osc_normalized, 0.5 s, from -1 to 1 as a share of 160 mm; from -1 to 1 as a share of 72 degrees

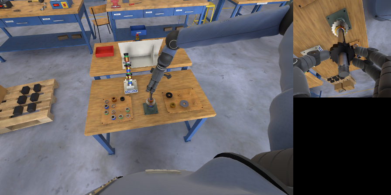R 711 -159 274, 6 29 -95, -90 44 8, 53, tips 0 -40 167, 15 37 166, -15 35 166. Base. Head -11 52. Camera 131 -22 930, 60 -11 -79, -18 -98 0

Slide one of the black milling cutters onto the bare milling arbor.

[0.000, 0.000, -0.367, 0.155, -0.040, -0.004, 0.51, 0.000, 0.006, -0.003, 0.000, -0.007, -0.006, 0.000, 0.000, 0.000, 0.000, 0.000, 0.001, 0.000, 0.000]
